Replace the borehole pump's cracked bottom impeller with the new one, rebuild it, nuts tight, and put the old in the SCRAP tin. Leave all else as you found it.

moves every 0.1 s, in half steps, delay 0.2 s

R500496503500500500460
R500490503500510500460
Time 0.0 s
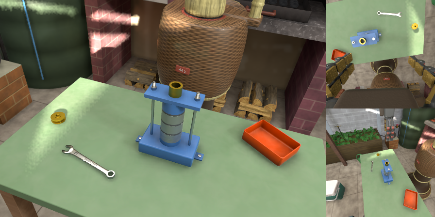C538 R491537388500600499410500544132e529438483

R500480503500526500460
R501478502500536500500
R502486496500538500500
R506508491500548500460
R508532487500566500460
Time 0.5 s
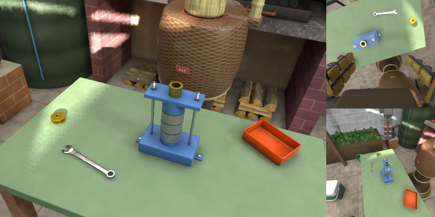C538 R492534388499600500421500561123e530438484

R509548488500580500460
R507554490500588500460
R507556492500592500460
R507556492498592501460
R507558492498592501460
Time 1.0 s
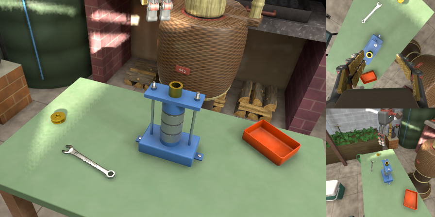C538 R494545384500600501477499597078e529440478

R507558492500594500460
R506558491500594500465
R504558492498594501500
R504556495498592501500
R505552496498588501500
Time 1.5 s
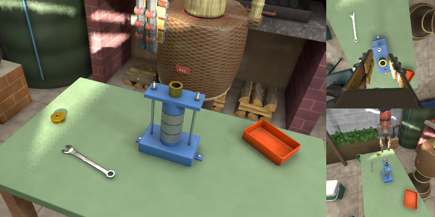C538 R496562381500600501559499580033e527445471

R504546499498576501500
R503536500498560501500
R500520500497538500500
R500510503499520498500
R498504504
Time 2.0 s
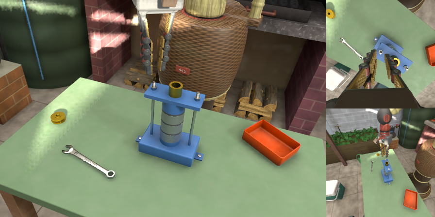C538 R497575379500600500597500525020e526449465

hold
hold
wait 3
R498494504
R499492506
hold
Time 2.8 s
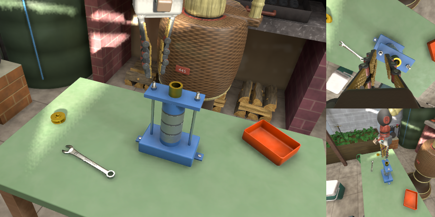C538 R497576379501600500598499520021e525450464

R498496504
hold
hold
R500514497498502501500
R501532494
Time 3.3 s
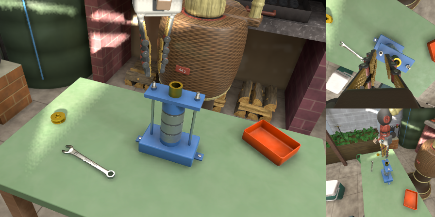C538 R497576380501600500598499520021e525450465

R500536497
R500526500
R500512503
hold
hold
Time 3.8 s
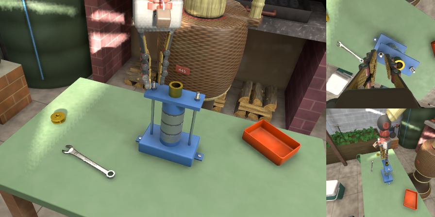C538 R497583378500600500598500519021e524452461

hold
R500502503
R500506503
R498508504
R498508504
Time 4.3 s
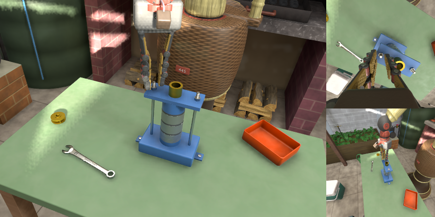C538 R497584378500600500598500519021e524453461

R500508503
R500508503
R500506503
R500506503
R500496503
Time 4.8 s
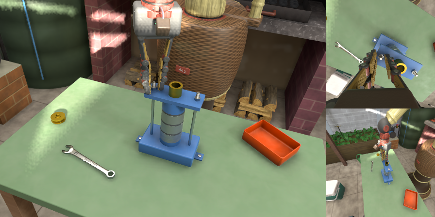C538 R497587379500600500598500519021e524454460

hold
hold
hold
hold
hold
R498496504500500500479
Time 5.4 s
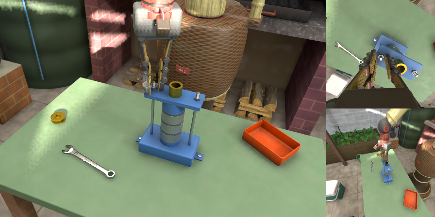C538 R497587379500600500598500519021e524454460

R499496506
R499496506
R499496506
R499496506500498500500
R498496504500488500500
R498496504500476500500
R497496502500458500500
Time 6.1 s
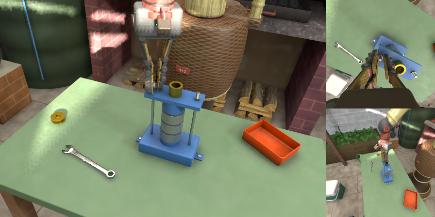C538 R497587379500600500598500520012e524454460

R497496502500438500500
R497496502500418500500
R497496502498404501500
R497496502498398501500
R498496501500394500500
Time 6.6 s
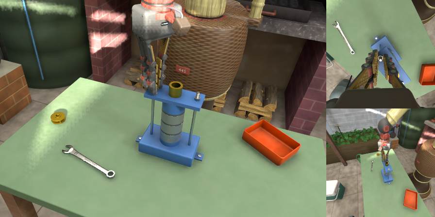C538 R497587379500600500574500567012e524454460

R500496500500394500500
R500496500500396500500
R503494500499396498500
R504494502499396498500
R504494505499396498500
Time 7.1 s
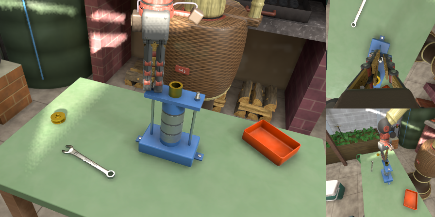C538 R496587379500600500489500599013e524454460

R504494505500396500500
R505494506502396499500
R503494508502404499500
R502494506500440497500
R500494507500478497500
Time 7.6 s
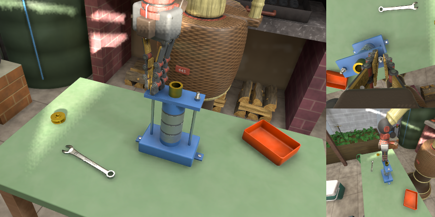C538 R497587379499600500413499549012e524454460

hold
R500494507502500499500
R500496503500500500500
hold
hold
hold
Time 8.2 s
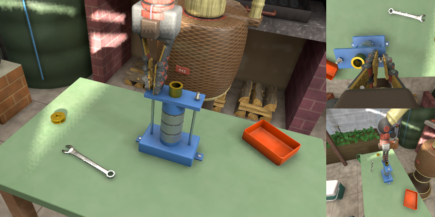C538 R497587379500600499405500532012e524454460

R498496504500500500510
R498496504500500500506
hold
hold
hold
R502496496
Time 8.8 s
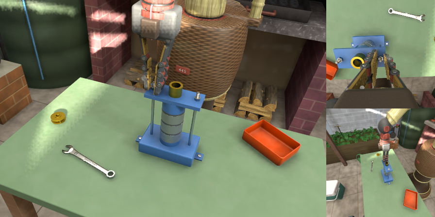C538 R497587379500600499405500532020e524454460

R503494488
R494494482502500499500
R483496483
R482496496
R493498518
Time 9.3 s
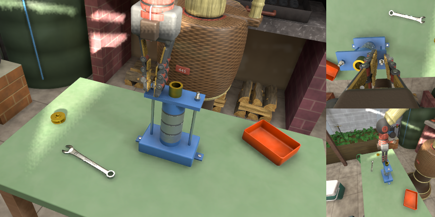C538 R496587376500600500405500532018e523455458

R504496539
R510496554
R511496552
R512496536
R508498514
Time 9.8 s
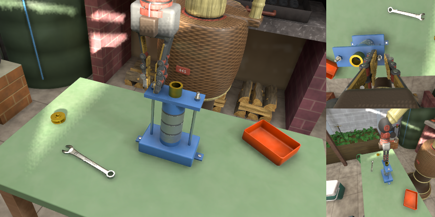C538 R497587381500600499405501532020e524453461

R506498488
R499498468
R493498460
R484498465
R478496474
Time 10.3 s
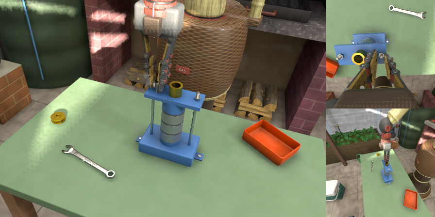C538 R498587380500600500405500532018e524453461

R484496495
R494496519
R504496539
R509496553
R511496552
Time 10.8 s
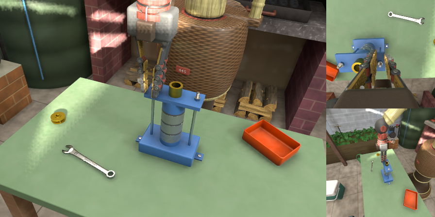C538 R495587376500600500405500532019e523455458

R511496539
R508498514
R506498488
R501498467
R492498459
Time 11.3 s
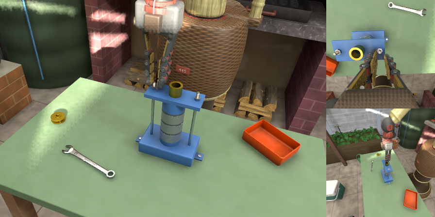C538 R498587383500600500405500532018e525452463

R483498463
R478496474
R483496497
R494496522
R505496541
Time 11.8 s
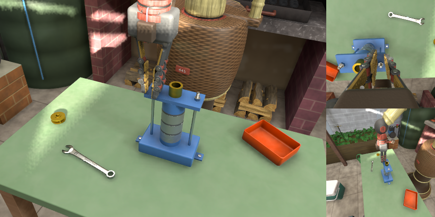C538 R495587374500600501405500532018e523456457

R509496553
R510496550
R512496536
R509498516
R506498488
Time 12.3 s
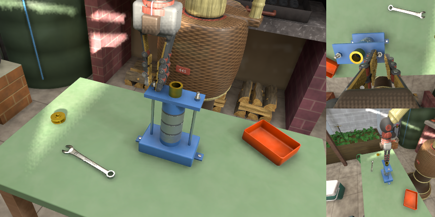C538 R498587383500600499405501532019e524452463

R501498467
R492498459
R484498465
R479498475
R483496497
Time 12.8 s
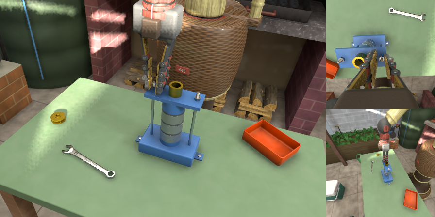C538 R497587378500600501405500532018e524455459

R493496520
R504494539
R510494550
R511496549
R512498536
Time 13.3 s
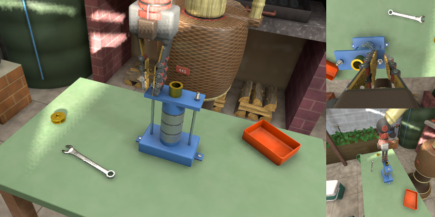C538 R496587377500600500405500532019e523454459

R508498514
R506498488
R501498467
R493498460
R492498479
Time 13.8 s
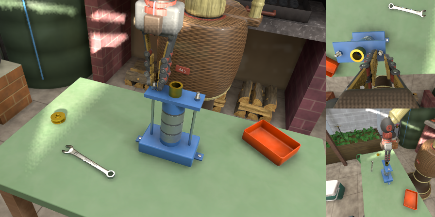C538 R498587382500600500405500532018e525453462

R496496508
R499494518
R498494514
hold
hold
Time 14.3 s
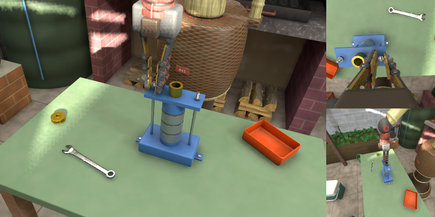C538 R497587379500600500405500532018e524454460

hold
hold
R501496492
R500496480
R491498477
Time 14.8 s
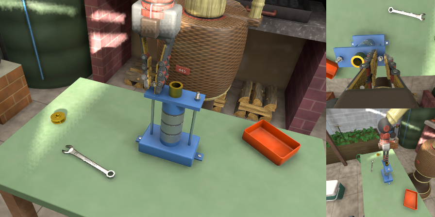C538 R497587379500600500405500532018e524454460

R483498480
R486496501
R495496521
R506494542
R512496553
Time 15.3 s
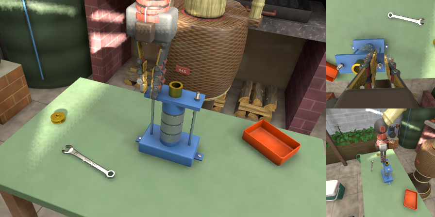C538 R495587375500600500405500532019e522456457

R511496549
R512496533
R509496508
R506498481
R498498464
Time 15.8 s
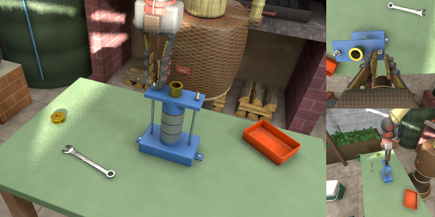C538 R498587384500600499405500532018e525452464

R490498460
R481498464
R479498478
R484496502
R496494525
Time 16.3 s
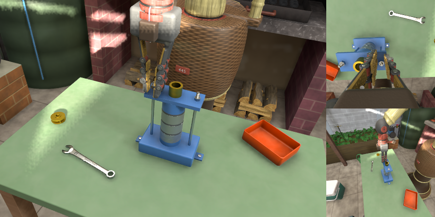C538 R496587375500600501405500532018e523456457

R506494542
R511496549
R510496544
R511498529
R510498503
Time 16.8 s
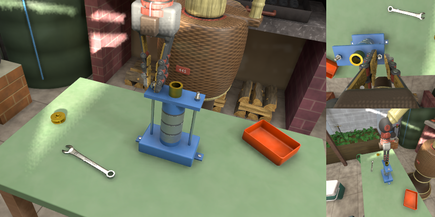C538 R497587382500600499405500532019e524453461

R506498481
R498498464
R491498464
R492496486
R497496512
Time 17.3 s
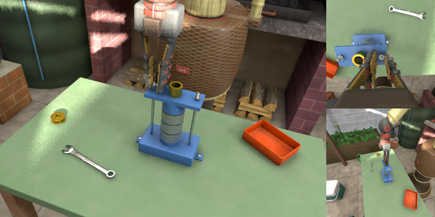C538 R498587379500600500405500532019e524454460

R497494520
hold
R498498504
hold
hold
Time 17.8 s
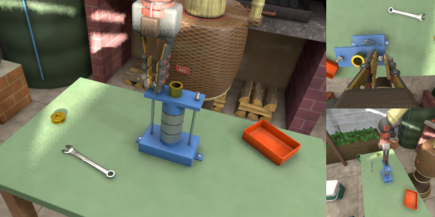C538 R497586379500600500405500532018e524454460

hold
R501492504498546501500
R501490504498584501491
R500492503500564500500
hold
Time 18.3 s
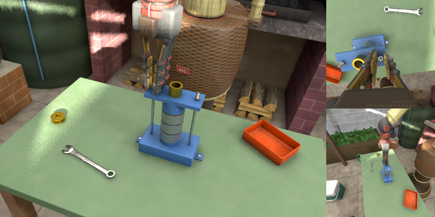C538 R497586379500600500415500552018e524454460

R498496504500504500500
R498496504
hold
hold
R500496503500500500497
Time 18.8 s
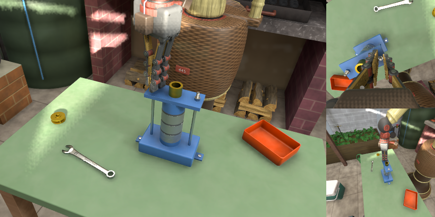C538 R497586379500600500426500567012e524454461

R500496503500498500497
R500494503499498498497
R500490503499496498497
R500490503500498500505
hold
R500498503500500500500
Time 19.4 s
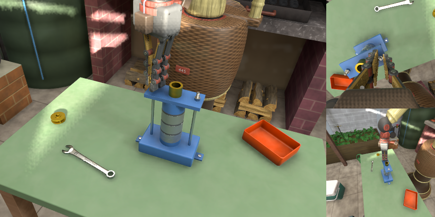C538 R497585379500600500425500566012e524453461

hold
hold
R500496503
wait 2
R500480503
R498464504
R489458508500502500500
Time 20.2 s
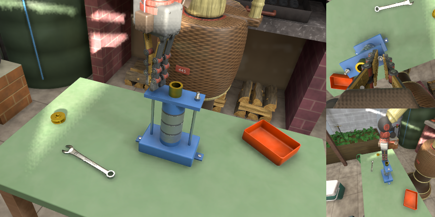C538 R497585379500600500425500566012e524453461

R475468513500506500500
R451494524500510500500
R429524532500514500500
R420552537500516500500
R423566534500516500500
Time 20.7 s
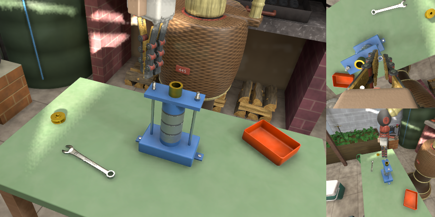C538 R492578381500600500427500569012e523451465

R435576530498516501500
R445584526500516503500
R453592524500516503500
R461598518500516503500
R471602514498516501500
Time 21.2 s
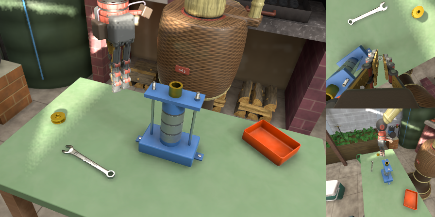C538 R473597389501600500439500579012e511459460

R480600510498516501500
R490592507498514501500
R497576502498510501500
R500554503
R501530502
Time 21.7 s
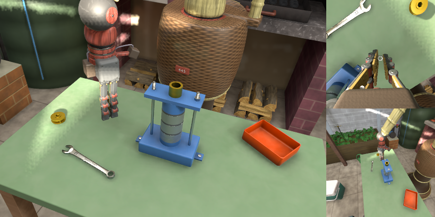C538 R465621393501600500450500587012e501473451

R501512502
hold
hold
hold
hold
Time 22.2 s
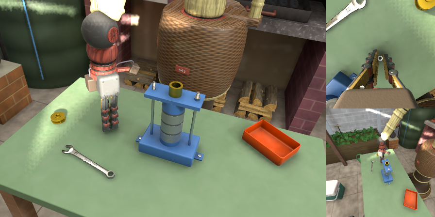C538 R465632393500600500453500588012e499479448

hold
R502496499
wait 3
R500500503
R500502503
R501504502
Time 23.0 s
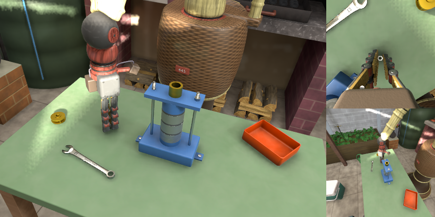C538 R465632392500600500453500588012e499479448

R501504502
R501506502
R500506503
R500496503
hold
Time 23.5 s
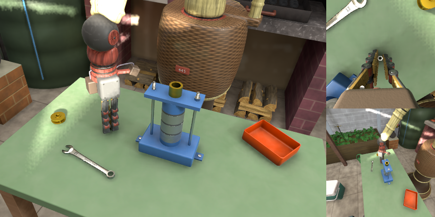C538 R466634392500600500453500588012e499480447

hold
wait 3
R501498502500500500510
R501498502500500500509
hold
hold
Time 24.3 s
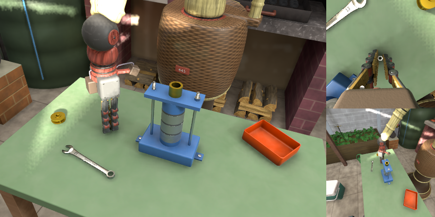C538 R465634392500600500453500588012e499480447

hold
hold
hold
hold
R501476502500502500500
R501450502500504500500
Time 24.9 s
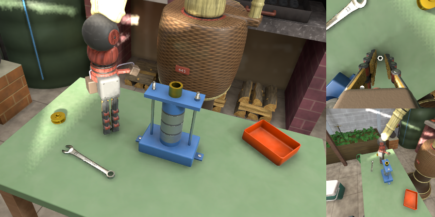C538 R466634392500600500453500588021e499480447

R503418500500512500500
R507398502500520500500
R510386497500526500500
R518388497502526499500
R526390491502526499500
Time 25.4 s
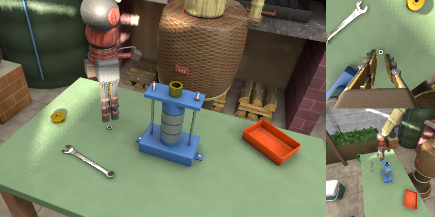C538 R466619392500600499460501592021e503470453

R533394488502526499500
R545398484502526499500
R556402481500526500500
R565412477500526500500
R574424473502526499500
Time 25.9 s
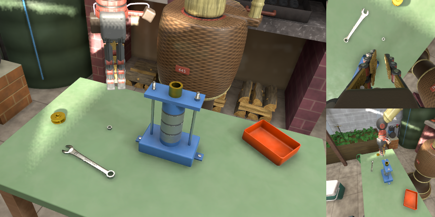C538 R474591389500600500483500599021e514456463

R586442469502526499500
R593454464502526499500
R598472465502526499500
R600488464499524498500
R598506465499524498500
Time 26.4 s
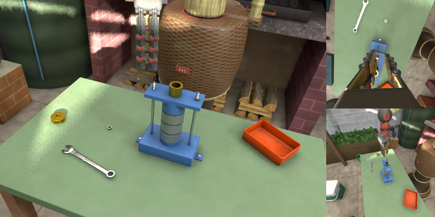C538 R495573381499600500507500600021e526449467

R589518466499524498500
R568530475499520498500
R545532484499514498500
R521524495499508498500
R506514501499504498500
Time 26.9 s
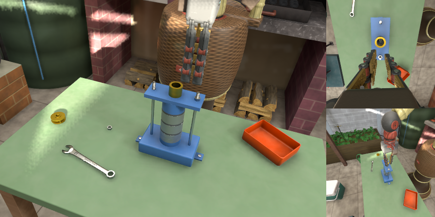C538 R520575371499600500529500596021e534451461

hold
hold
hold
hold
hold
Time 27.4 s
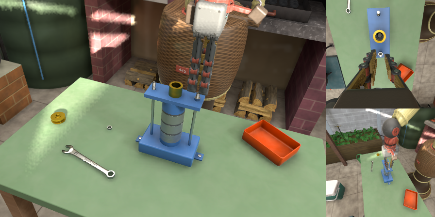C538 R523580370500600500533500595021e535453459

hold
hold
R498496504
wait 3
R498516504
R498534504500502500500
R500536503
R500524500500500500479
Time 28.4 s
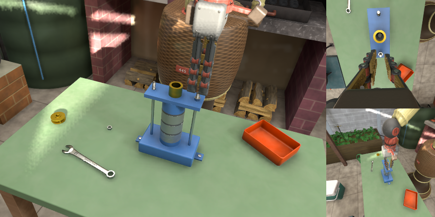C538 R523580370500600500532500595021e535453458

R500510503
R498500504497500500500
hold
hold
hold
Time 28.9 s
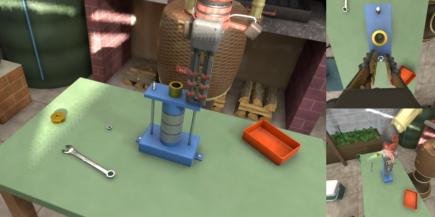C538 R522587370500600500533500594021e535455456

hold
hold
hold
hold
R500496503500498500500
